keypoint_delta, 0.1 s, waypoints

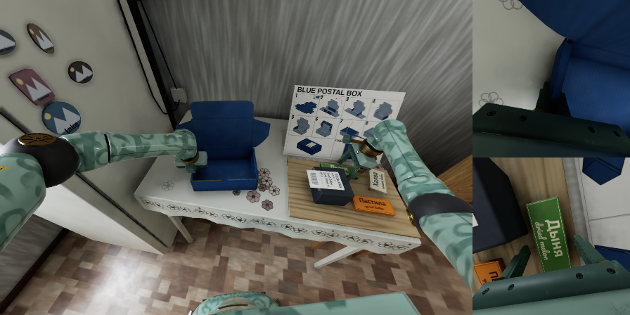R 446 556 419, -22 98 4, 17 0 99, 86. L -165 562 422, -1 97 24, 100 0 3, 9. Base. Head -6 49. Camera 1335, 0 75 66, 100 0 0

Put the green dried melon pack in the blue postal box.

R499503500505500529497500474 L501502500490499500508499501 B500500500 E503500
